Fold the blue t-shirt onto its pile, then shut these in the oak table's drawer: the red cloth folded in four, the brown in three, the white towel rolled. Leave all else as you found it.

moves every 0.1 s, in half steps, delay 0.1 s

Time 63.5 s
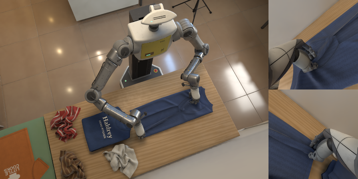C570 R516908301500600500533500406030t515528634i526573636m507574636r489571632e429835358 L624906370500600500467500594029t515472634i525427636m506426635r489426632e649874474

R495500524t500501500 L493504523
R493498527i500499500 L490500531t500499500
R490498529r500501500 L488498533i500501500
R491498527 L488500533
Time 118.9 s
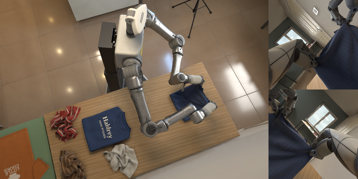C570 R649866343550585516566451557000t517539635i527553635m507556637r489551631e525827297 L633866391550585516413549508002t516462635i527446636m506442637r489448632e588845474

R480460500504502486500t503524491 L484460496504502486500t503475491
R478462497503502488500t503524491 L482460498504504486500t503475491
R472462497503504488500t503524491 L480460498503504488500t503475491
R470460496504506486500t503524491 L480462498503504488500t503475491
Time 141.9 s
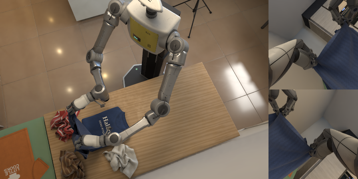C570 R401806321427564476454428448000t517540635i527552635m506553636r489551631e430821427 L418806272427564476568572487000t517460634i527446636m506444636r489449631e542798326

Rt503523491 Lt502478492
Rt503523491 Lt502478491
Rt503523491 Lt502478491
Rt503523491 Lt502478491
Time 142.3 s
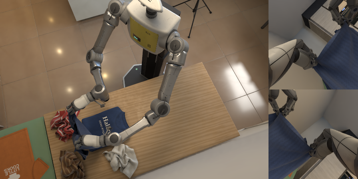C570 R401806321427564476454428448000t517540635i527552635m506553636r489551631e430821427 L418806272427564476568572487000t517460634i527446636m506444636r489449631e542798326

Rt503523491 Lt502478492
Rt503523491 Lt502478492
Rt503523491 Lt502478492
Rt503523491 Lt502478491
Rt503523491 Lt502478491
Rt503523491 Lt502478491
Rt503523491 Lt502478492
R502504504t503523491 L501504506t502478492
R503520504t503523491 L503518506t502478492
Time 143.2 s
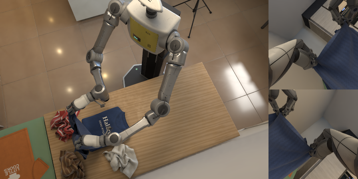C570 R401806321427564476454428448000t517540635i527552635m506553636r489551631e430821427 L418806272427564476568572487000t517460634i527446636m506444636r489449631e542798326

R505532505t503523491 L505530505t502478491
R505536505t503523491 L505534505t502478491
R505536505t503523491 L507534507t502478491
R503536506t503523491 L507536507t502478492
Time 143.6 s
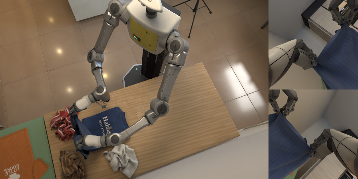C570 R403813321427564476454428448000t517540635i527552635m506553636r489551631e432823429 L419813272427564476568572487000t517460634i527446636m506444636r489449631e542801328

R511530507t503523491 L511530507t502478492
R525526511t503523491 L523524511t502478492
R535524514t503523491 L535522514t502478491
R537520514t503523491e512510503 L541520515t502478491
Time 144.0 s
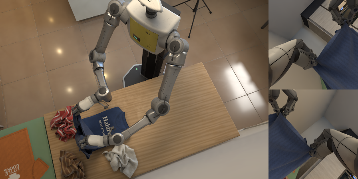C570 R406821322427564476454428448000t517540635i527552635m506553636r489551631e434826431 L422820274427564476568572487000t517460635i527446636m506444636r489449631e544806331

R537518514t503523491 L538518517t502478491
R536518516t503523491 L538516517t502478492
R538516517t503523491 L538514517t502478492
R538514517t503523491 L538514517t502478492
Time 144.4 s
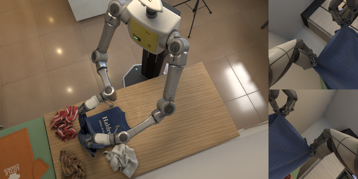C570 R414825325427564475454428449000t517540635i527552635m506553636r489551631e438830433 L431825277427564476568572487000t517460634i527446636m506444636r489449631e554811331

R538514517t503523491 L538514517t502478491
R538514517t503523491 L538514517t502478491
R538516517t503523491 L538514517t502478491
R534518516t503523491 L534516516t502478492
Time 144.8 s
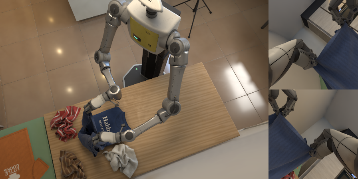C570 R423829328427564475454428448000t517540635i527552635m506553636r489551631e442833434 L439829279427564476568572487000t517460634i527446636m506444636r489449631e563815333

R533518514502502498500t503523491 L533518514t502478492
R531518514t503523491e514506500 L531518514500500498500t502478492
R531520514500500498500t503523491 L531518514t502478491
R531518514t503523491 L531518514t502478491
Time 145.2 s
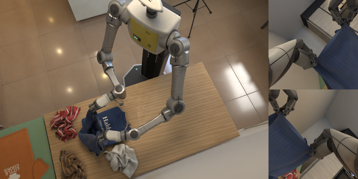C570 R430833330428565476453429448000t517540635i527552635m506553636r489551631e446836435 L447833282428565476569572487000t517460635i527446636m506444636r489449631e571818335

R533518514t503523491 L533518514t502478491
R531518514t503523491 L533518514500500498500t502478492
R531520514500500498500t503523491 L531520514t502478492
R531524512t503523491 L529524513500502498500t502478492
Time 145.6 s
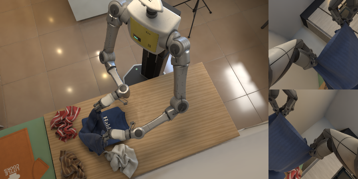C570 R437838333428565476453429448000t517540635i527552635m506553636r489551631e450838437 L454838284428565476569571487000t517460634i527446636m506444636r489449631e578821338

R529528513500500498500t503523491 L529526513500502498500t502478491
R527530513502500498500t503523491 L529528513t502478491
R529530513502500496500t503523491 L529528511500500498500t502478491
R531530514t503523491 L529530511t502478492
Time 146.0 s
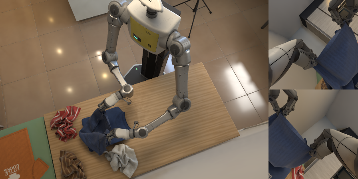C570 R444844335429567477452430447000t517540635i527552635m506553636r489551631e455841439 L460844287429566477570570487000t517460634i527446636m506444636r489449631e583824341

R529528513500500498500t503523491 L529528511502500498500t502478492
R527528511500500498500t503523491e508502499 L529528513502500496500t502478492
R527530511500500496500t503523491e497496494 L527528513t502478492
R523532511t503523491e497496494 L523532511500500498500t502478491
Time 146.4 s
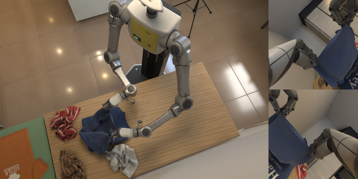C570 R451851337430568477451431447000t517540635i527552635m506553636r489551631e459842440 L467851288430568477571569488000t517460635i527446636m506444636r489449631e588827344

R519534510t503523491e502498496 L519534510500500498500t502478491
R519534510500500496500t503523491e501496494 L519534510500500496500t502478491
R519534510t503523491e501496492 L521534509t502478492
R519534508502500498500t503523491e505496493 L521534509500500498500t502478492
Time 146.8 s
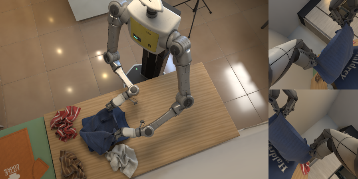C570 R455859339432569477449432447000t517540635i527552635m506553636r489551631e458842440 L471859290432569477573568488000t517460634i527446636m506444636r489449631e590829348

R519532508502500496500t503523491e503496490 L519534510500500498500t502478492
R519532508t503523491e499494488 L519534510t502478492
R517536510500500496500t503523491e498492486 L517536510500500496500t502478491
R515540508500500496500t503523491e500492486 L513536508500500496500t502478491
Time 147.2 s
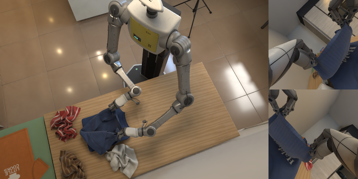C570 R460867340432570478448433447000t517540635i527552635m506553636r489551631e458841438 L476868292432570478573567489000t517460635i527446636m506444636r489449631e591832352

R513540508503500494500t503523491e502492486 L513540508500500496500t502478491
R511542507503500494500t503523491e502492486 L513542508501500494500t502478492
R511542507503500494500t503523491e504492486 L513542506503500494500t502478492
R513542506501500494500t503523491e506492485 L511542505503500494500t502478492
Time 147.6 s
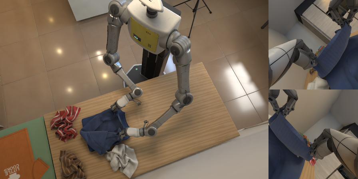C570 R462877341434572479446435446000t517540635i527552635m506553636r489551631e458840436 L479877293435573478576565489000t517460634i527446636m506444636r489449631e591834355

R509532505501500494500t503523491e506494487 L509534507t502478491
R503514504t503523491e503496494 Lt502478491
R502502504t503523491e500498496 Lt502478491
R500498504t503523491 L500496502t502478492
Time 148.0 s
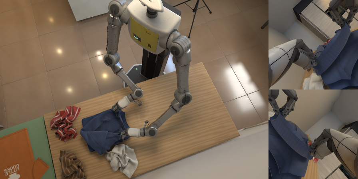C570 R464883341436574479445437446000t517540635i527552635m506553636r489551631e459839434 L480883293436574479577563490000t517460634i527446636m506444636r489449631e589836356

Rt503523491 L500498502t502478492
Rt503523491 Lt502478492
Rt503523491 Lt502477491
R500496502t503523491 Lt502477491
Rt503523491 Lt502478491
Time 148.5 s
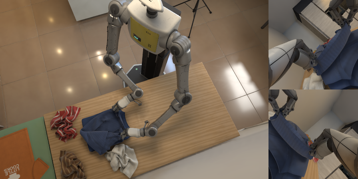C570 R464883341437574479444437445000t517540635i527552635m506553636r489551631e459839434 L480883293436574479577563490000t517460635i527446636m506444636r489449631e589836356

Rt503523491 Lt502478491
Rt503523491 Lt502478491
Rt503523491 Lt502478492
Rt503523491 Lt502478492
Rt503523491 Lt502478492
Rt503523491 Lt502477491
Rt503523491 Lt502477491
Rt503523491 Lt502478491
Rt503523491 Lt502478491
Rt503523491 Lt502478491
Rt503523491 Lt502478492
Rt503523491 Lt502478492
Rt503523491 Lt502478492
Rt503523491 Lt502477491
Rt503523491 Lt502477491
Rt503523491 Lt502478491
Rt503523491 Lt502478491
Rt503523491 Lt502478491
Rt503523491 Lt502478492
Rt503523491 Lt502478492
Rt503523491 Lt502478492
Rt503523491 Lt502477491
Rt503523491 Lt502478491
Rt503523491 Lt502478491
Rt503523491 Lt502478491
Rt503523491 Lt502478492
Rt503523491 Lt502478492
Rt503523491 Lt502478492
Rt503523491 Lt502477491
Rt503523491 Lt502477491
Rt503523491 Lt502478491
Rt503523491 Lt502478491
Rt503523491 Lt502478491
Rt503523491 Lt502478492
Rt503523491 Lt502478492
Rt503523491 Lt502478492
Rt503523491 Lt502477491
Rt503523491 Lt502477491
Rt503523491 Lt502478491
Rt503523491 Lt502478491
Rt503523491 Lt502478491
Rt503523491 Lt502478492
Rt503523491 Lt502478492
Rt503523491 Lt502478492
Rt503523491 Lt502477491
Rt503523491 Lt502477491
Rt503523491 Lt502478491
Rt503523491 Lt502478491
Rt503523491 Lt502478491
Rt503523491 Lt502478492
Rt503523491 Lt502478492
Rt503523491 Lt502478492
R502506504500500498500t503523491 L502504504500500498500t502477491
R505516507503500494500t503523491e499494490 L503516504501500494500t502477491
R505522507503500492500t503523491e494488485 L505524507503500490500t502478491
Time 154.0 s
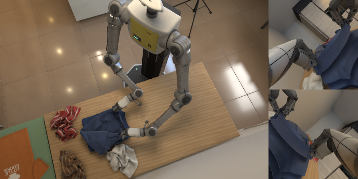C570 R465884342438575479444438445000t517540635i527552635m506553636r489551631e459839434 L481884293437575479578562490000t517460635i527446636m506444636r489449631e589836356

R505524507503500492500t503523491e494488485 L505524507503500490500t502478491
R505524507503500490500t503523491e495492487 L505522507503500492500t502478491
R503520504503500490500t503523491e495494491 L505520505503500492500t502478492
R502518504503500490500t503523491e497494494 L503516504501500490500t502477492
